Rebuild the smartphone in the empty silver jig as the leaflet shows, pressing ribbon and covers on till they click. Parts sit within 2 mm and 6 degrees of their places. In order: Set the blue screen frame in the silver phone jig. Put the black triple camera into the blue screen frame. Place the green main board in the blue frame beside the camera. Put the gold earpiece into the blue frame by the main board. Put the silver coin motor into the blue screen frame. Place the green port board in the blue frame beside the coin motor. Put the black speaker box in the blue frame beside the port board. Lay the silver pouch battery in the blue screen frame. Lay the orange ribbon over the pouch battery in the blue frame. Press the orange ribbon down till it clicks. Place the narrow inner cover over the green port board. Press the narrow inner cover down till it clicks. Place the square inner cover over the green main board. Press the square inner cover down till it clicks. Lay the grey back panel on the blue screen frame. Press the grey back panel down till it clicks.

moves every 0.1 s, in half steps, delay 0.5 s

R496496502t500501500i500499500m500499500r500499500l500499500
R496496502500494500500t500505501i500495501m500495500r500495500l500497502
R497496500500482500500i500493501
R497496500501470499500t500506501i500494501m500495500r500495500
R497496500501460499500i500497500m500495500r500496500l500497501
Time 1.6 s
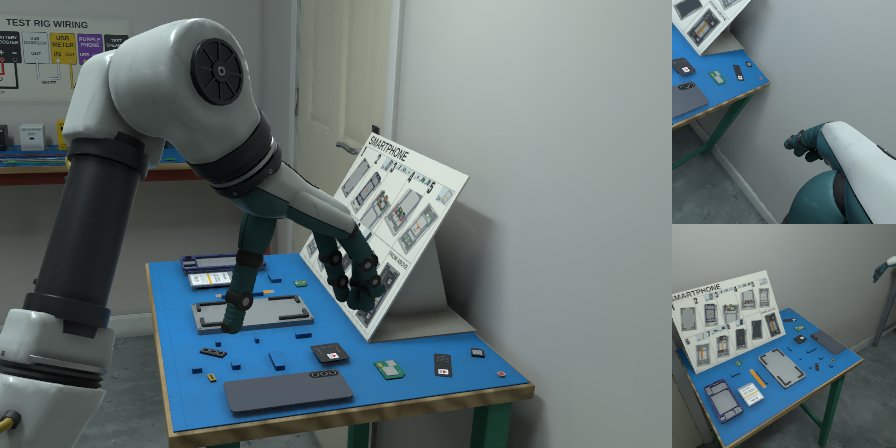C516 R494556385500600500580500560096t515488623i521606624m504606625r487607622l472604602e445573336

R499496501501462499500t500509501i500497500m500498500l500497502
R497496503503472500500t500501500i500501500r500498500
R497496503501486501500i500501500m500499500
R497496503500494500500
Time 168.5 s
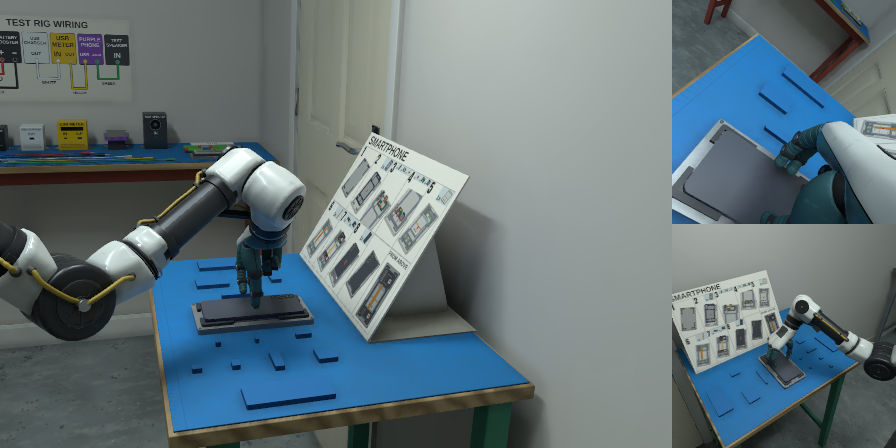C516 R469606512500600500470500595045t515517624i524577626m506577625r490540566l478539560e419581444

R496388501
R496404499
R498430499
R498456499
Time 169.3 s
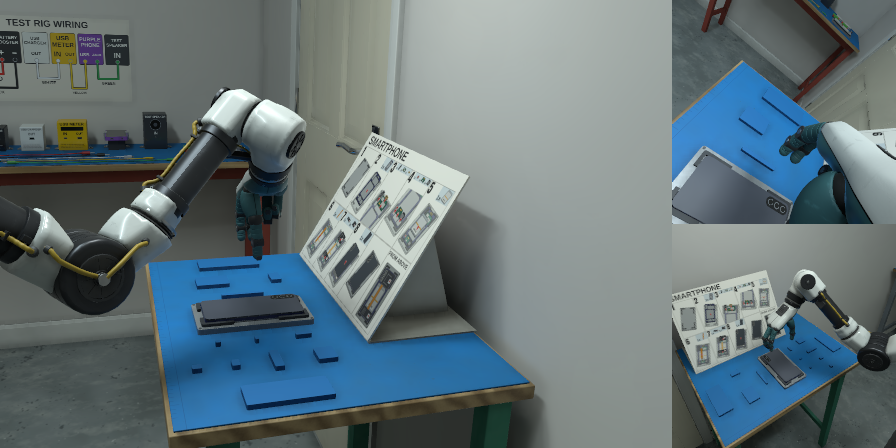C516 R469580512500600500470500595080t514499624i524594625m506594625r490540566l478539560e426572449

hold
hold
hold
hold
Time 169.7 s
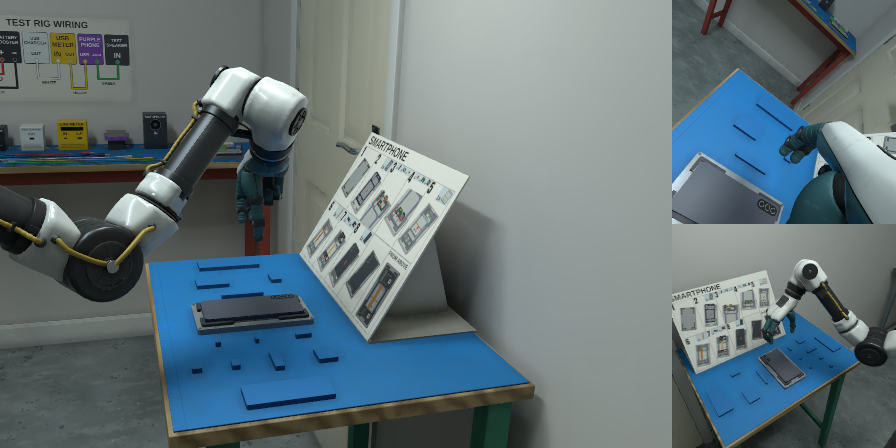C516 R470576511500600500470500595080t514499624i524594625m506594625r490540566l478539560e427571450

hold
hold
hold
hold
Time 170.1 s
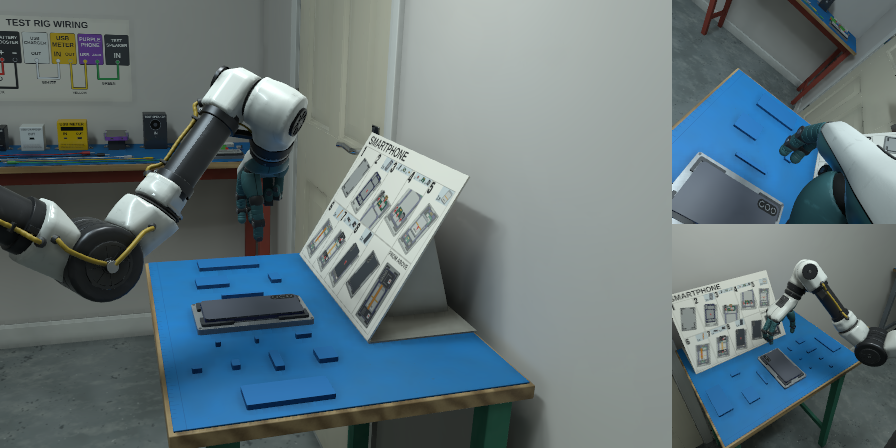C516 R470576511500600500470500595080t514499624i524594625m506594625r490540566l478539560e427571450

hold
hold
hold
hold
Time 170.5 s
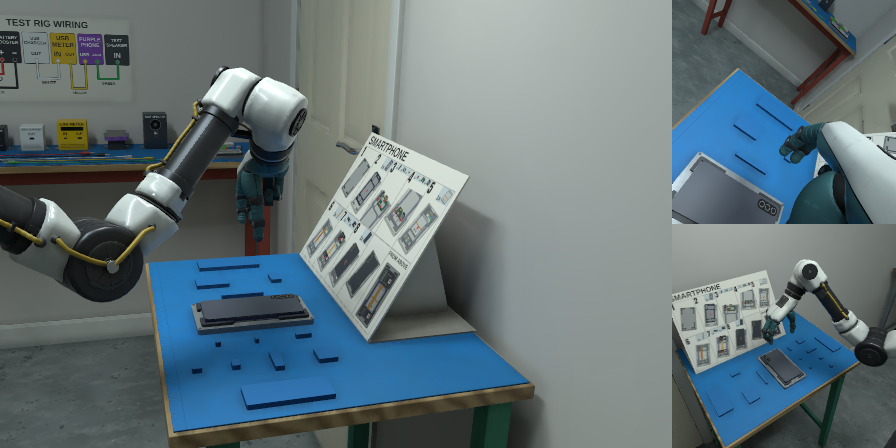C516 R470576511500600500470500595080t514499624i524594625m506594625r490540566l478539560e427571450

done
